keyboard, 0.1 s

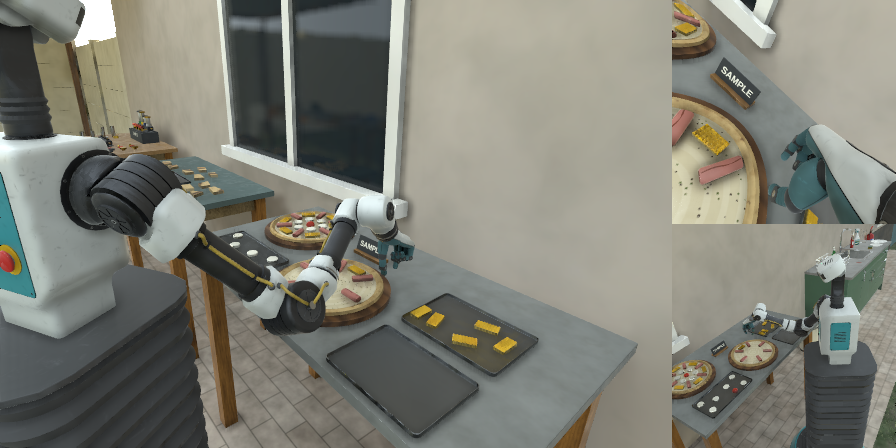R 148 503 975, -3 100 3, 66 0 75, 23, tips 15 21 124, 15 73 126, 6 44 74, -10 41 65, -22 39 60. Base. Camera 585, 0 36 93, 100 0 0

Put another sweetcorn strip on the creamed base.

> d14 s18 q2 j1
